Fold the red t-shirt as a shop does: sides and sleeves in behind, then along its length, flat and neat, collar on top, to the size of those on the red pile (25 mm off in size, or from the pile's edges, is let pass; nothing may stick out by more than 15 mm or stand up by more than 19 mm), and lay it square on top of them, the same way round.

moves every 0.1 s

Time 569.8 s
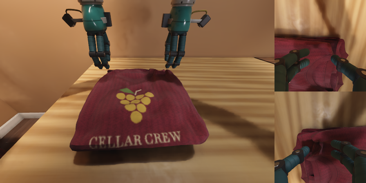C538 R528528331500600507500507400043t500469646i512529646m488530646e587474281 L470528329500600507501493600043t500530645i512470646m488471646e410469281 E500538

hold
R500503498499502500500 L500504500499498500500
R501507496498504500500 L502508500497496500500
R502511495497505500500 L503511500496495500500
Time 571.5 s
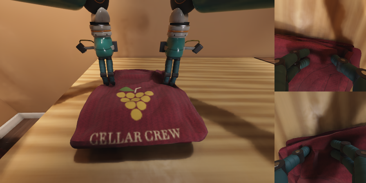C538 R529546328500600498485498401043t500470646i512529646m488529647e586483280 L472546329500600498487502599042t500530645i512471647m488471646e416478282 E500538

Lt500500501
Lm500500501
Rt500501500
hold
Ri500500501
hold
Lt500501500
hold
Rt500499500 Lt500501499i500500499
Rm500500499 Lm500500499
Ri500500499
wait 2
Ri500501500
R500501500 L500501500
R500503500 L500503500t500497500i500502500m500502500
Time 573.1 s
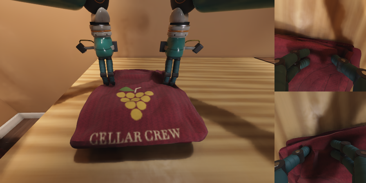C538 R529546328500600498485498401042t500470646i512529646m488529646e586483280 L472546329500600498487502599042t500531645i512471646m488471646e416478282 E500538

Rm500500501 L500504500t500494499i500504500m500504500
R500502500
L500502501i500503500
Lm500502500
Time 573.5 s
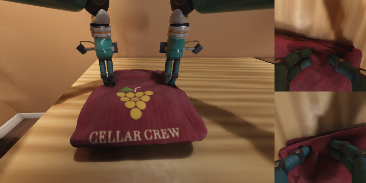C538 R529546328500600498485498401042t500470646i512529646m488529647e586484280 L472547329500600498487502599034t500525644i512474646m488474646e416479282 E500538

L500501500t500500501
Rt500502500i500499500m500498500
R500501499t500505500i500496500m500495500 Lt500492499i500507499m500507499
R500501498m500495500 L500501499t500482494i500514496m500515496
R500501498t500505500i500495500m500495500 L500501498t500474489i500521493m500521493
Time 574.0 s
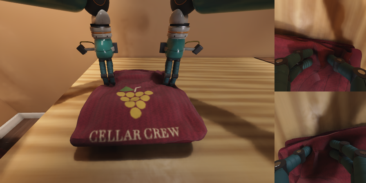C538 R529546327500600498485498401036t500473646i512526646m488526647e586484279 L472547329500600498487502599022t500519643i512480645m488479645e416479281 E500538

R500501498t500505500i500496500m500495500 L500500497t500478490i500519494m500519494
R500501498t500505500i500496500m500495500 L501500497t500485494i500514496m500514496
R499500497t500505500i500496500m500495500 L500500498499500500500i500512497m500511497
R499500497499500500500t500505500i500496500m500495500 L500500498t500489496i500513496m500512496
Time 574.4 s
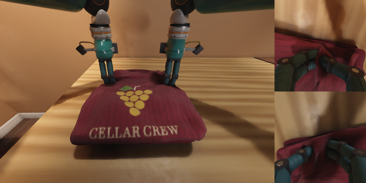C538 R529546326500600498485498401027t500478646i512522646m488521647e586484279 L472547327500600498487502599000t500505639i512490643m488491643e415479281 E500538

R500501498t500505500i500496500m500495500 L500500498t500488495i500514495m500513496
R500501498t500505500i500496500m500495500 L500500497t500487494i500514494m500513495
R500501497t500506500i500496500m500495500 L500501497t500486493i500515494m500514494
R499500497t500506500i500496501m500495500 L500501497t500485493m500514494
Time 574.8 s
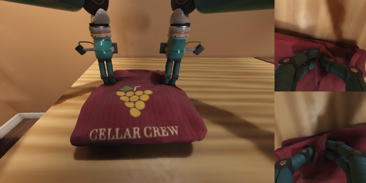C538 R528546325500600498485498401017t500483646i512518646m488516647e587484279 L472547326500600498487502599000t500505640i512491644m488492644e415479281 E500538

R499500498499500500500t500506500i500496501m500494500 L500501498499500500500
R500501498t500506500i500495500m500494500 L500500498t500485492i500516493m500515493
R500501497499500500500t500507499i500494499m500494499 L501500497499500499500t500484492m500516493
R500501497499500500500t500507499i500493499m500493499 L501500497i500517492
